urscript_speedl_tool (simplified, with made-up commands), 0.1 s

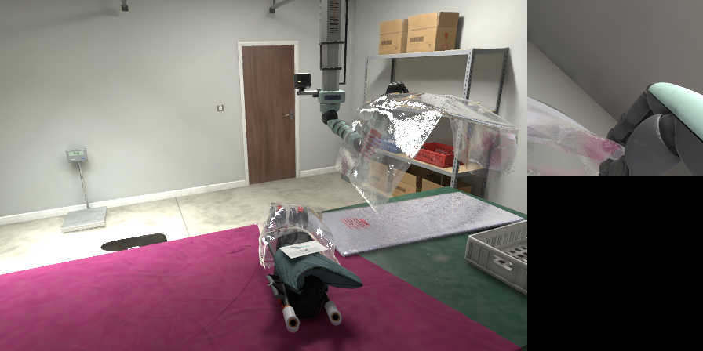R 709 156 1764, 15 17 -97, 3 -98 -17, 9, tips 13 25 124, 21 49 125, 5 49 127, -11 50 121, -36 85 110. Base. Camera 967, -1 31 95, 100 4 0

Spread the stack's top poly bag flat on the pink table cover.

speedl(in_tool([0.000, 0.000, 0.000, 0.00, 0.00, 0.00]), a=5)
rq_move(253)
set_thumb([0.000, 0.000, 0.000])
set_index([0.000, 0.000, 0.000])
set_middle([0.000, 0.000, 0.000])
set_ring([0.000, 0.000, 0.000])
set_little([0.000, 0.000, 0.000])
set_base([0.136, 0.225, -0.14])
